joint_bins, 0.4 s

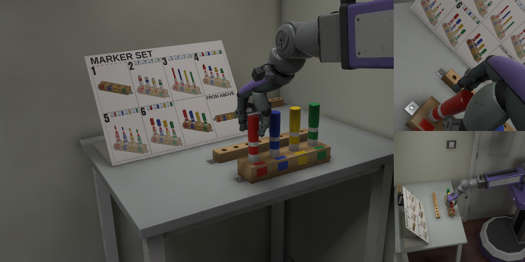R joints -1 82 39 7 -45 -12, 672 47 119, 0 0 -100, 98 18 0, 38, tips 15 21 122, 23 73 123, 7 74 123, -8 30 73, -18 32 65. Torso joints 651. Base. Camera -84 503 425, 87 -37 -33, -40 -91 -5

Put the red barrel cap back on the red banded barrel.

128 144 124 126 112 130 103 128 128 128 128 128 128 128 129 128 128 129 131 128 129 129 128 128 128 128
